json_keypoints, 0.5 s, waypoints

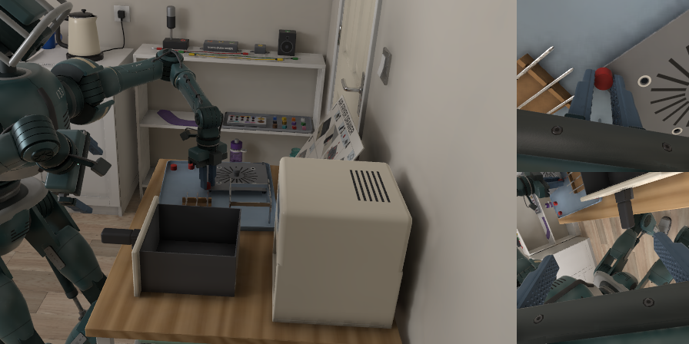R 409 -171 1079, -14 70 -70, 27 -65 -71, 110. L 366 365 820, 0 0 -100, 36 93 0, 20. Base. Camera 1090 -911 1587, -36 82 -44, 90 43 5
{"right": {"points": [426.1, -255.2, 1163.2, 391.7, -128.7, 1125.2, 426.3, -213.8, 1033.2]}, "left": {"points": [366.1, 364.7, 939.8, 373.4, 383.6, 819.9, 359.3, 346.3, 819.8]}, "base": [0.0, 0.0, 0.000]}

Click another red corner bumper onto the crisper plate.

{"right": {"points": [425.7, -255.1, 1162.9, 391.4, -128.6, 1124.9, 426.0, -213.7, 1032.9]}, "left": {"points": [364.3, 364.9, 940.8, 373.9, 389.6, 821.2, 356.0, 343.2, 820.5]}, "base": [0.1, -0.1, 0.000]}
